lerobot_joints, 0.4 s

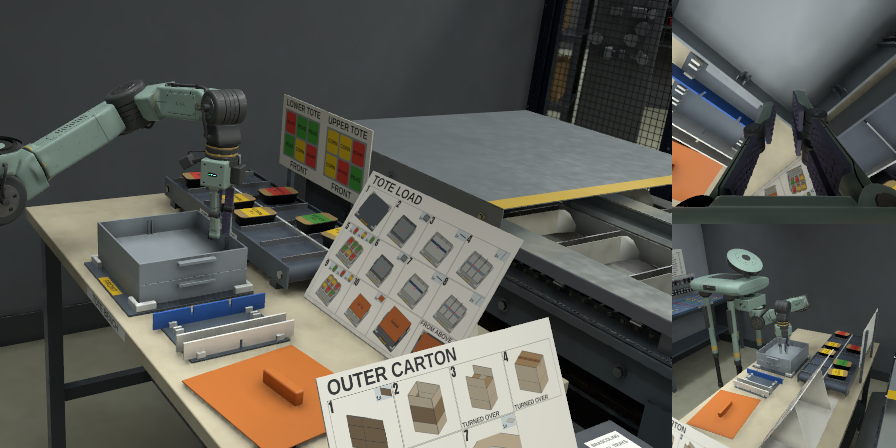R joints -17 115 76 97 -117 -99 -38, 599 -290 965, -1 0 -100, 74 67 -1, 18. Torso joints 562. Base. Camera -78 -1677 1549, 54 77 -34, 84 -54 9
{"j1.pos": -16.7, "j2.pos": 114.5, "j3.pos": 76.1, "j4.pos": 97.5, "j5.pos": -117.1, "j6.pos": -99.2, "j7.pos": -38.3, "grip.pos": 15, "t1.pos": 561.6, "forward.pos": 0.0, "left.pos": 0.0, "turn_left.pos": 0.0}

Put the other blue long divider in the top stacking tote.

{"j1.pos": -4.4, "j2.pos": 113.4, "j3.pos": 79.4, "j4.pos": 95.1, "j5.pos": -114.7, "j6.pos": -97.5, "j7.pos": -79.3, "grip.pos": 15, "t1.pos": 561.6, "forward.pos": 0.1, "left.pos": 0.0, "turn_left.pos": 0.0}
